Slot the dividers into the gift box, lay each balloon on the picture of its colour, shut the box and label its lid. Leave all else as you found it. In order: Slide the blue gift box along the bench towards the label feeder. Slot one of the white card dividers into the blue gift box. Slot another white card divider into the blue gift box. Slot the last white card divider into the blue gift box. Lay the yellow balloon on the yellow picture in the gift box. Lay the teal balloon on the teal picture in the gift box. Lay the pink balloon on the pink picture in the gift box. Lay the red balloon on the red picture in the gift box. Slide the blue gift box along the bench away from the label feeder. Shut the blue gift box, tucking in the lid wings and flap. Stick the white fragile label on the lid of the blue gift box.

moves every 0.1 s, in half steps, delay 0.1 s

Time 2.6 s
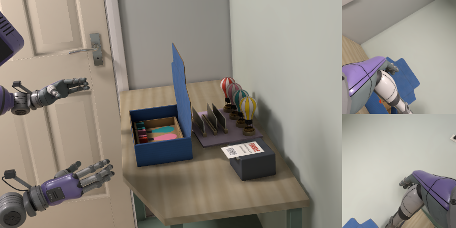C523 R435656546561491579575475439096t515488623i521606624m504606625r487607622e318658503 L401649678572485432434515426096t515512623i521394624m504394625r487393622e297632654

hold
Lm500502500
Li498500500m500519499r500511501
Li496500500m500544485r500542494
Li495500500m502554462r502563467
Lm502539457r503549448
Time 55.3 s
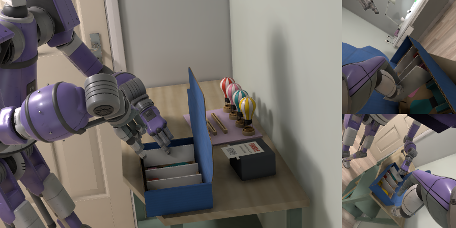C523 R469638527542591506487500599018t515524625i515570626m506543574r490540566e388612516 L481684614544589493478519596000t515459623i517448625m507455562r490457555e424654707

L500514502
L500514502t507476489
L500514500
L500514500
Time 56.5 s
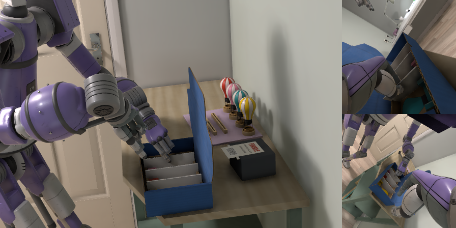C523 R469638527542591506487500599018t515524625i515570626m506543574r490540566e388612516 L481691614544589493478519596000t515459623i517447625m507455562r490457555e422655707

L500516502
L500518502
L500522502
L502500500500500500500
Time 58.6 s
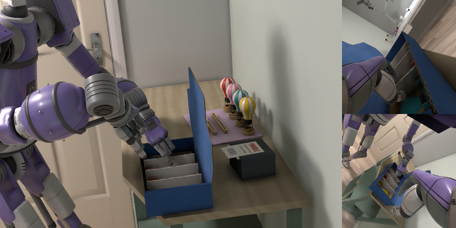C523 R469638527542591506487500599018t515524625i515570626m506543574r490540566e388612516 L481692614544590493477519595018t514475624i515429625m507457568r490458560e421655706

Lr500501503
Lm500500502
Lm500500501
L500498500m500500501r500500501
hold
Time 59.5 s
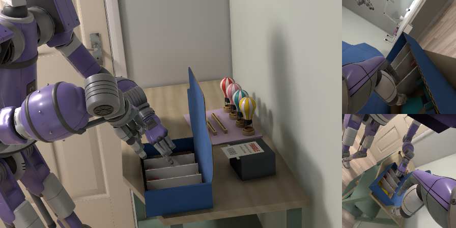C523 R469638527542591506487500599018t515524625i515570626m506543574r490540566e388612516 L481691614544590493477519596024t515480625i515425625m506456574r490460566e421655706

L501460508501500496500
L505450519503498491500t500501500
L510456543507494483500
L514466569510492474500
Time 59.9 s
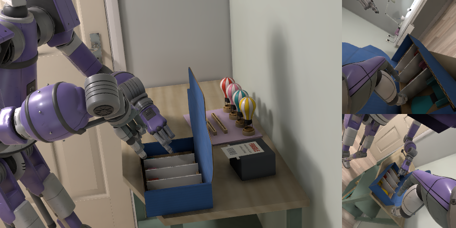C523 R469638527542591506487500599018t515524625i515570626m506543574r490540566e388612516 L482681618549587496476518595025t514481625i515425625m506456574r490460566e422653710

L518482592514490465500
L523496608516490463500
L526510611518492464500
L530520614520494464500
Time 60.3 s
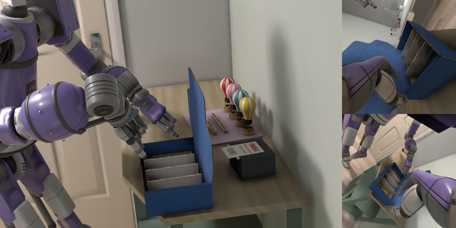C523 R469638527542591506487500599018t515524625i515570626m506543574r490540566e388612516 L488679640569572508474514596025t514481625i515425625m506456574r490460566e413648724

L538524611520494466500
L548524601519496470500
L564522588517496473500
L580520575516494473500
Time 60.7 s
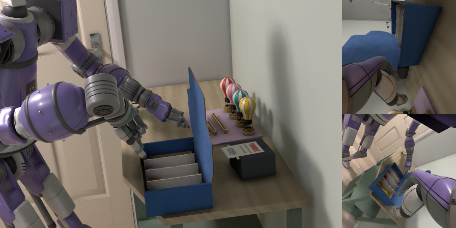C523 R469638527542591506487500599018t515524625i515570626m506543574r490540566e388612516 L498683661583553518474507596025t514481625i515425625m506456574r490460566e406644732

L595516556514492475500
L605510532512490478500
L614508512512488478500
L613508494511488482500
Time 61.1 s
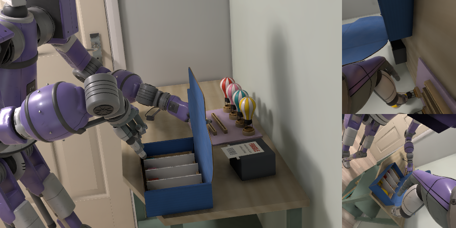C523 R469638527542591506487500599018t515524625i515570626m506543574r490540566e388612516 L520685670589535528469503595025t514481625i515425625m506456574r490460566e411651721

L601508484510488486500
L584510483508490490500
L557510490505494495500
L534508496
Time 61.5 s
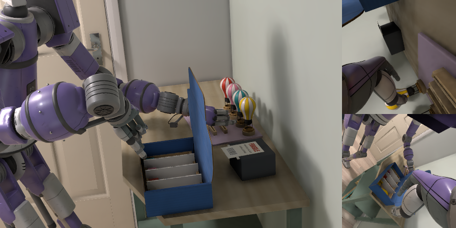C523 R469638527542591506487500599018t515524625i515570626m506543574r490540566e388612516 L537686668589527536463500593025t514481625i515425625m506456574r490460566e419655708

L516506499
L506504499500500500500
hold
hold
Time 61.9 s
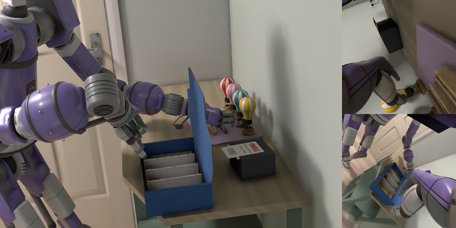C523 R469638527542591506487500599018t515524625i515570626m506543574r490540566e388612516 L540687668589526536462500593025t514481625i515425625m506456574r490460566e423656703

L507502503
L514504508
L526506512
L537510514
L541512515
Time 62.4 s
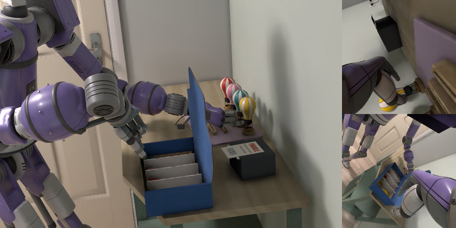C523 R469638527542591506487500599018t515524625i515570626m506543574r490540566e388612516 L543688669589527536462500593025t514481625i515425625m506456574r490460566e425655702

L537512516
L526508512
L517504507
hold
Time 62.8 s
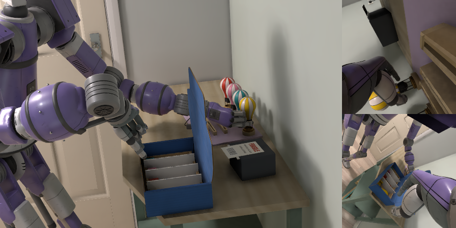C523 R469638527542591506487500599018t515524625i515570626m506543574r490540566e388612516 L550690672589527536462500593025t514481625i515425625m506456574r490460566e431653697

hold
hold
Lt500496500i500503500
Lt500494500i500505500
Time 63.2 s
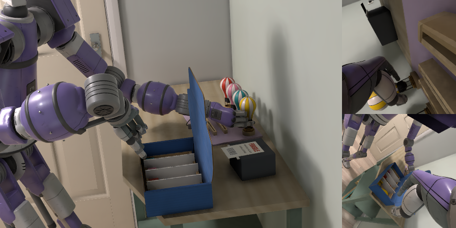C523 R469638527542591506487500599018t515524625i515570626m506543574r490540566e388612516 L551690673589527536462500593025t514481625i515425625m506456574r490460566e432653697

Li500505500
Lt500495500i500505500
Lt500495500i500505500
Lt500495500i500505500
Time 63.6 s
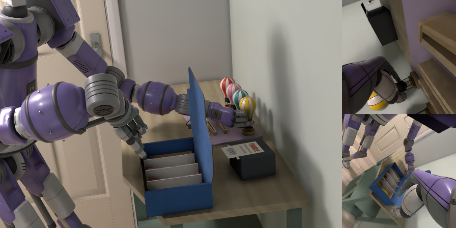C523 R469638527542591506487500599018t515524625i515570626m506543574r490540566e388612516 L551690673589527536462500593017t515475625i515430625m506456574r490460566e432653697

Lt500495500i500505500
Lt500498499i500503499
Lt501493498i501508498m500500499r500500498
Lt502487496i502512496m500500497r500500497
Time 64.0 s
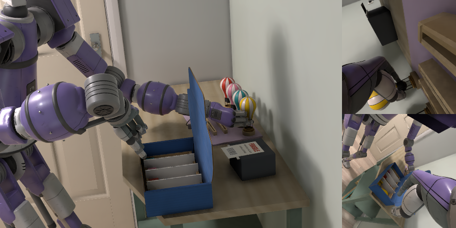C523 R469638527542591506487500599018t515524625i515570626m506543574r490540566e388612516 L551690673589527536462500593012t515472625i515434626m506456574r490460566e432653697

Lt502485496i502514496r500500497
Lm500500497r500500497
Lm500500497r500500497
Lm500500497r500500497
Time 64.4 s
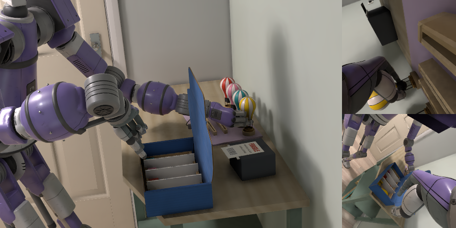C523 R469638527542591506487500599018t515524625i515570626m506543574r490540566e388612516 L551690673589527536462500593010t515471624i515435625m506456571r490459563e432653697

Lm500500497r500500497
hold
L500496500t501486496m500500497r500499497
L500490500
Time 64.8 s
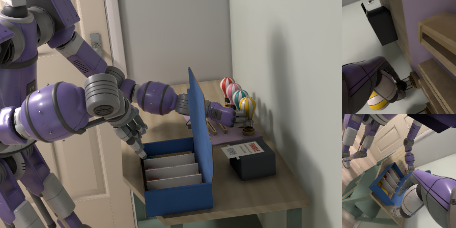C523 R469638527542591506487500599018t515524625i515570626m506543574r490540566e388612516 L551690673589527536462500593010t515471624i515435625m506456567r490459559e432653697

L500476500m500500497
L498466500500498500500m500499498r500499499
L486458502498496502500
L468458502495494507500
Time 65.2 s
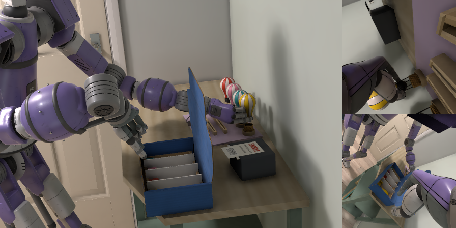C523 R469638527542591506487500599018t515524625i515570626m506543574r490540566e388612516 L551686673589527537462500592010t515471624i515435625m506456564r490458556e432652701

L442468504491490516500
L419480504486484523500
L402490507485482529500
L394494507484484533500
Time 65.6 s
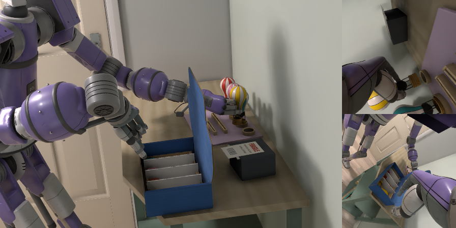C523 R469638527542591506487500599018t515524625i515570626m506543574r490540566e388612516 L540680674583538541455501589011t515471624i515435625m506455563r490458556e428647715

L390494507484484537500e468470562
L393494503485484539500
L395492492485486539500
L397490482485490539500
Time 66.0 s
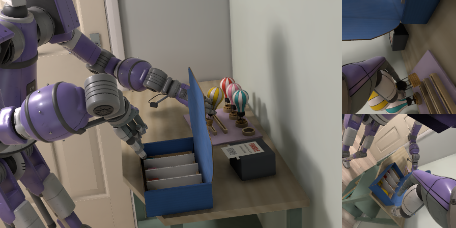C523 R469638527542591506487500599018t515524625i515570626m506543574r490540566e388612516 L516680675565562544445498583011t515471624i515435625m506455563r490458556e421642727

L403486466485492539500
L406484454487494541500
L414482438487496539500
L424482428486500535500
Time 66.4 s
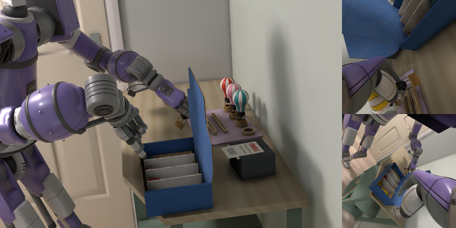C523 R469638527542591506487500599018t515524625i515570626m506543574r490540566e388612516 L494678669542581540442490581011t515471624i515435625m506455563r490458556e420640731

L432478417484502533500
L448476412485504531500
L462476401485508529500
L476480397486512527500
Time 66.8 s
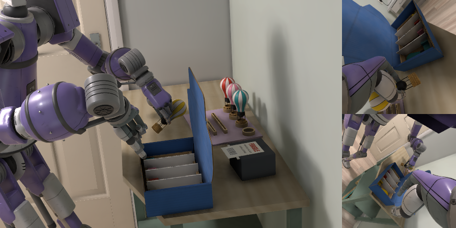C523 R469638527542591506487500599018t515524625i515570626m506543574r490540566e388612516 L479674652522593531446485583011t515471624i515435625m506455563r490458556e425645721

L487484393486514525500
L499488389485516521500
L509492389487516519500
L513496388489516518500
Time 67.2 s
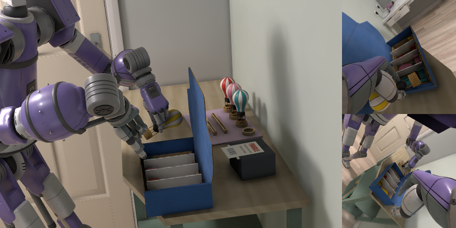C523 R469638527542591506487500599018t515524625i515570626m506543574r490540566e388612516 L475671627506598519459485590011t515471624i515435625m506455563r490458556e436650698

L517500389491516516500
L521502387490516514500
L521502389492516512500
L523502390492516512500e540462416
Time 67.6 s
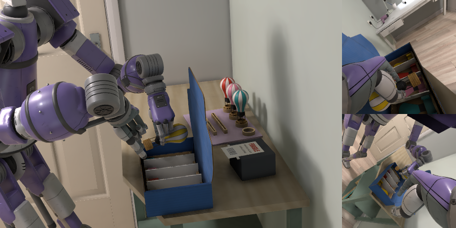C523 R469638527542591506487500599018t515524625i515570626m506543574r490540566e388612516 L477671606497599514470486594011t515471624i515435625m506455563r490458556e442648683

L525504390492516510500e538452416
L531506397491516508500
L524514408491514506500
L520524429493510505500
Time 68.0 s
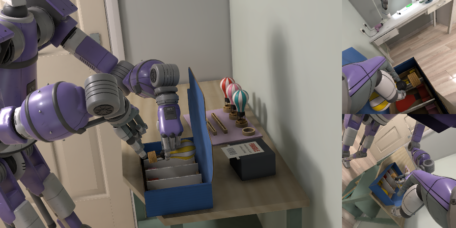C523 R469638527542591506487500599018t515524625i515570626m506543574r490540566e388612516 L482672583490599510483488598011t515471624i515435625m506455563r490458556e449639664

L514536455494506503500e503480459
L510542478e504490487
L505538493
L502524500
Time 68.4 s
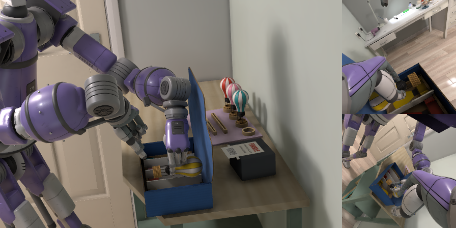C523 R469638527541591506487500599018t515524625i515570626m506543574r490540566e388612516 L485679572487599507489491599011t515471624i515435625m506455563r490458556e450634654

L500512500
hold
hold
hold
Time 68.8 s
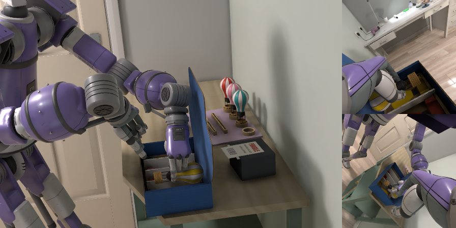C523 R469638527542591506487500599018t515524625i515570626m506543574r490540566e388612516 L485682572487599507489491599011t515471624i515435625m506455563r490458556e449634653

L500504500
L500510500502500498500e504492501
L500520500506500497500e508486499
L500524500509500496500e509484492
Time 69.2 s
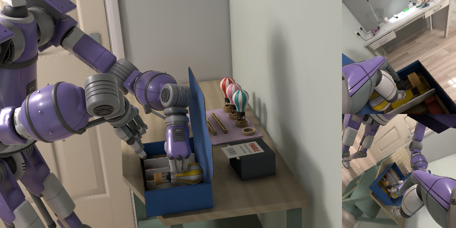C523 R469638527542591506487500599018t515524625i515570626m506543574r490540566e388612516 L485683572488599508489491599011t515471624i515435625m506455563r490458556e450633653

L498530498510500498500e506490489
L498526498e505492491
L500522500504500499500e501494496
L502512502e502494498
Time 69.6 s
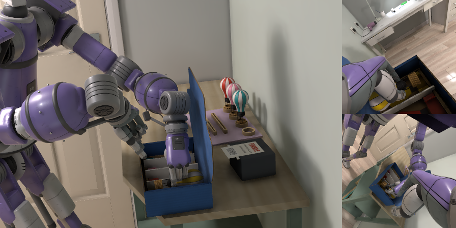C523 R469638527542591506487500599018t515524625i515570626m506543574r490540566e388612516 L485689572489599513488486598011t515471624i515435625m506455563r490458556e451631652

L500508500
hold
hold
hold
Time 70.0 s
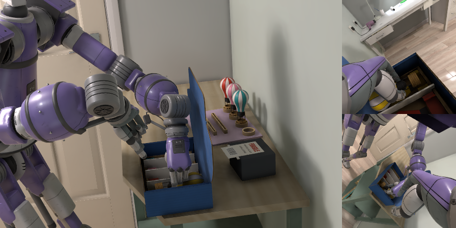C523 R469638527542591506487500599018t515524625i515570626m506543574r490540566e388612516 L485691572489598514488485598011t515471624i515435625m506455563r490458556e451631651

Lt501489497i502510497r500499500
Lt500496499i500504499r500499500
Lt500501500i500499500r500501500e505494505
Lt500501500i500499500r500501500
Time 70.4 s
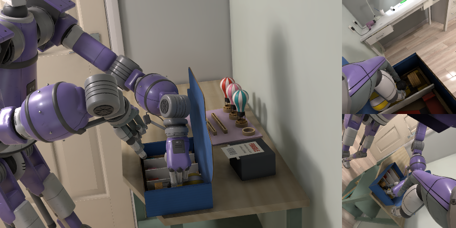C523 R469638527542591506487500599018t515524625i515570626m506543574r490540566e388612516 L485691572489598514488485598011t515471624i515434625m506455563r490457556e451631651

Lt500502500i500498500
Lt500502500i500498500
Lt500504500i500497500
Lt500504500i500498500m500501504r500501503
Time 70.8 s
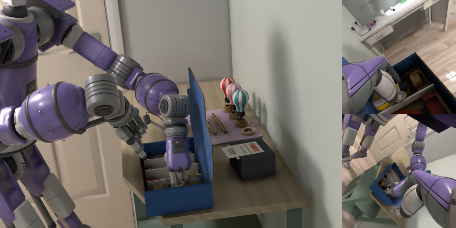C523 R469638527542591506487500599018t515524625i515570626m506543574r490540566e388612516 L485691572490598514488485598015t515474624i515431625m506455563r490458556e452630652

Lm500500506r500501505
Lm500501505r500501505
Lm500500502
L500498500m500500501
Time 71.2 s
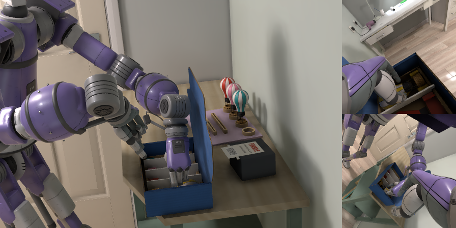C523 R469638527542591506487500599018t515524625i515570626m506543574r490540566e388612516 L485691572490598514488485598018t515476624i515430625m506456569r490459561e452630652

L500496500t501502500m500500501
L500492500
L500486500t501502500e510492508
L500474502e512488510
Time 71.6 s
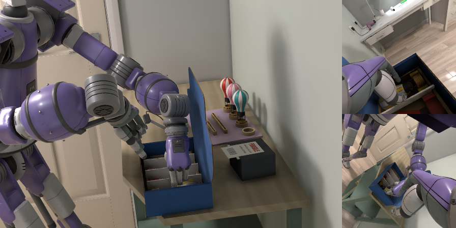C523 R469638527542591506487500599018t515524625i515570626m506543574r490540566e388612516 L485690572490598514488485598019t515477624i515430625m506456570r490459562e452630652

L501466504t500501500m500500501r500500501
L501458516497504496500m500500502r500500502
L500462535497508492500t500499500m500500502r500500503
L503472564494512487500m500500502
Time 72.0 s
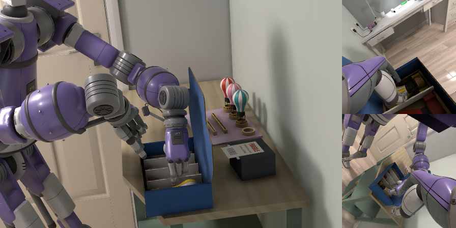C523 R469638527542591506487500599018t515524625i515570626m506543574r490540566e388612516 L485683573491599513489486598020t516478624i515430625m506456571r490459563e454628655

L504486589493514481500m500500502r500500502
L507496610490516477500m500500502
L509498620490516475500
L508500625491514473500
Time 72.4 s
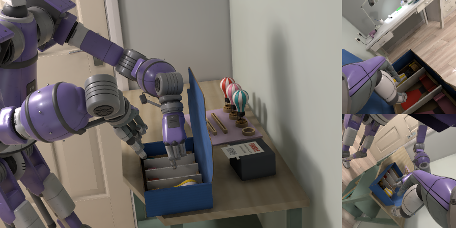C523 R469638527542591506487500599018t515524625i515570626m506543574r490540566e388612516 L486679590505600508497492600019t516477624i515430625m507457573r490459565e456632677

L506500627493510471500
L506500627494506468500
L506498625498504466500
L504498623502502465500
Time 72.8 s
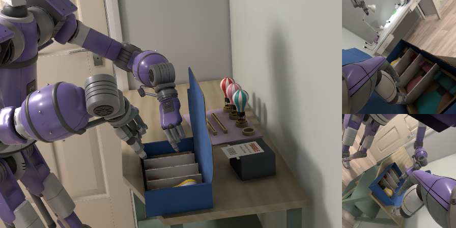C523 R469638527542591506487500599018t515524625i515570626m506543574r490540566e388612516 L489679619530595501504498600019t516477624i515430625m507457574r490459566e447632713

L503500621504500463500
L507506621506496462500
L513510620508494464500
L523516616512494463500
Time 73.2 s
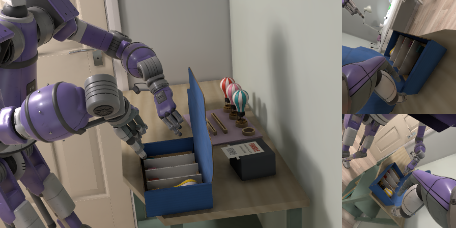C523 R469638527542591506487500599018t515524625i515570626m506543574r490540566e388612516 L491678642552586503502495600019t516477624i515430625m507457574r490459566e437626730

L536518609511492461500
L556520600508490462500
L573518589506490462500
L589518580501488461500
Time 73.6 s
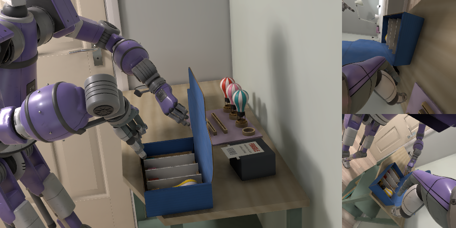C523 R469638527542591506487500599018t515524625i515570626m506543574r490540566e388612516 L499681664572569511495489599019t516477624i515430625m507457574r490459566e426620741

L598516572497488460500
L599514564495488460500
L596514560495488462500
L584516550494488468500
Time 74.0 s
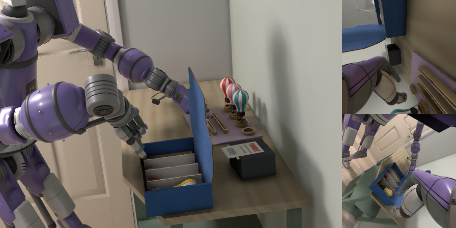C523 R469638527542591506487500599018t515524625i515570626m506543574r490540566e388612516 L522683681588544517484494599019t516477624i515430625m507457574r490459566e420634736

L570518538496492476500
L547516522498494486500
L526512510
L511508502
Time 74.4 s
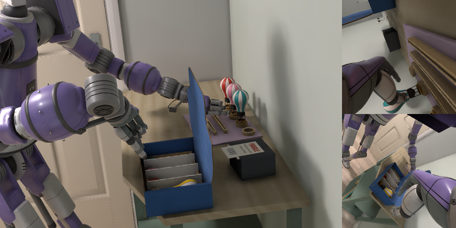C523 R469638527542591506487500599018t515524625i515570626m506543574r490540566e388612516 L534686689593532520479499598019t516477624i515430625m507457574r490459566e421643727

hold
hold
hold
L506502501t500504500i500496500
L517504503
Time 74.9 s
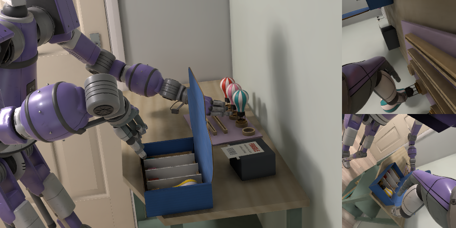C523 R469638527542591506487500599018t515524625i515570626m506543574r490540566e388612516 L535687689593532521478500598019t516477624i515430625m507457574r490459566e421643726

L530508507
L538512508
L540514507
L538512508
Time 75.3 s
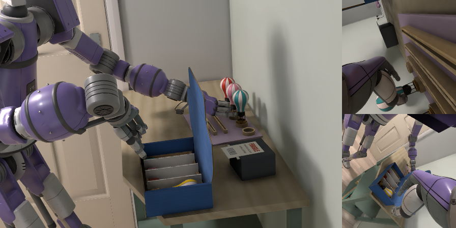C523 R469638527542591506487500599018t515524625i515570626m506543574r490540566e388612516 L541688690593532521478500598025t516481624i515426625m506457574r490459566e426642723

L528508507
L517506503
hold
hold
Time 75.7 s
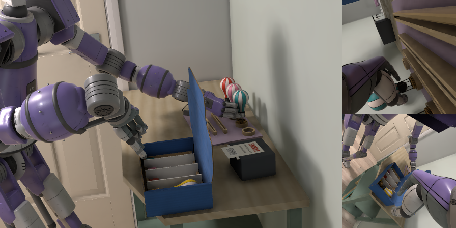C523 R469638527542591506487500599018t515524625i515570626m506543574r490540566e388612516 L547690691593532521478500598025t516481624i515426625m506457574r490459566e432642719

L500502500
hold
hold
Lt500499500
